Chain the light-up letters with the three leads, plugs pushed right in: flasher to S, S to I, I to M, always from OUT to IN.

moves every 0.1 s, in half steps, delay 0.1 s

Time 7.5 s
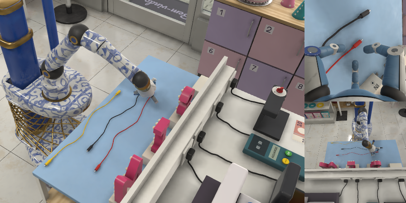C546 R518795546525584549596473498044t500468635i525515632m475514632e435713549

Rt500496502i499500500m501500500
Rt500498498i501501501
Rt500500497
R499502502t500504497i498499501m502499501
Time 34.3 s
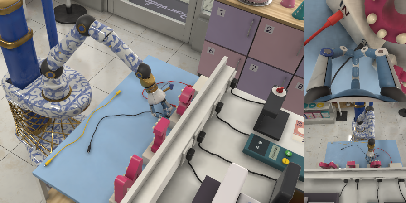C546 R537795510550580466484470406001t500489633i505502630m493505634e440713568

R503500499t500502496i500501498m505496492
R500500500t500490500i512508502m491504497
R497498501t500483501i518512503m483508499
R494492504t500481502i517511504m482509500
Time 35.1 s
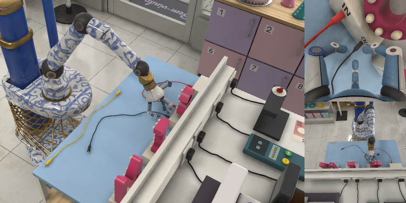C546 R534791512550579466483470406040t500471634i524514633m476514632e437711569

R434456508499522502500
R409468481501534503500
R393486453503540503500
R389498435503544505500
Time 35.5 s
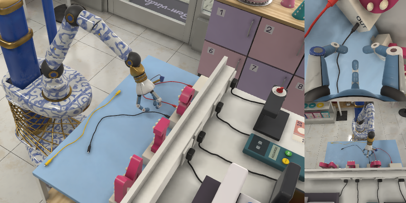C546 R519784510543580458467470410040t500472633i524514633m476514632e427706575

R387502428503546505500
R387502426503546505500
R387504426501546503500
R387504426501546503500
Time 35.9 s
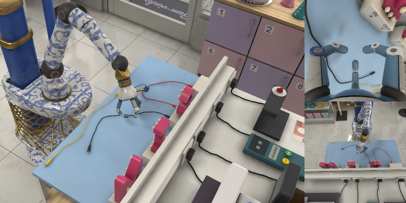C546 R495784495527582449441472424040t500472633i524514633m476514632e420703575

R387504426503546503500
R388506424503546503500
R389512427501544503500
R395526433501540503500
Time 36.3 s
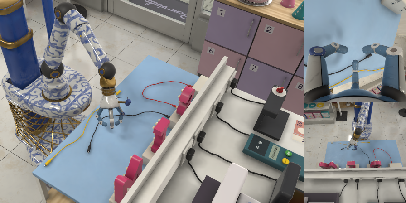C546 R471785480509583445420473446040t500472633i524514633m476514632e418702573

R406538440501534503500
R430546457502520501500
R455544475500508500500
R478528489
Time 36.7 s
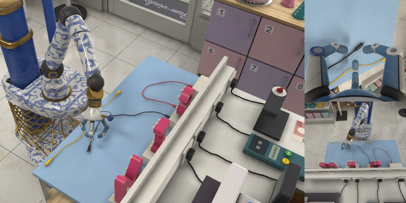C546 R453794469498584446411473462040t500472633i524514633m476514632e423703569

hold
hold
hold
R497504495t500506500i496498500m504498500
R495510490500502500500
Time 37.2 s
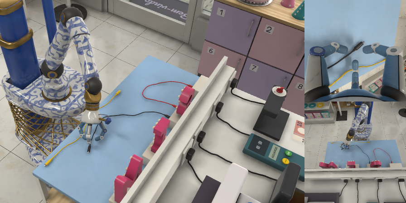C546 R452796468498584445411473463040t500472633i524514633m476514632e424704568

R492518485i496498500m504498500
R494522486t500503500i496497500m504497500
R495522488t500502500i496497500m504497500
R497518495t500502500i496497500m504497500
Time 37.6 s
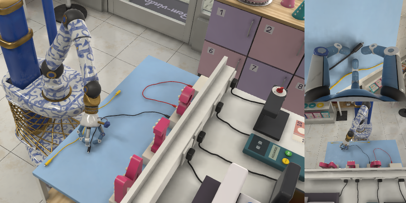C546 R451799466497584445411473463030t500478633i520512633m480512632e427705565

R500510500500500500500t500503500i495498500m504498500
Rt500503500i495498500m504498500
Rt500503501i495498500m504498501
Rt500504500i496497500m504497500
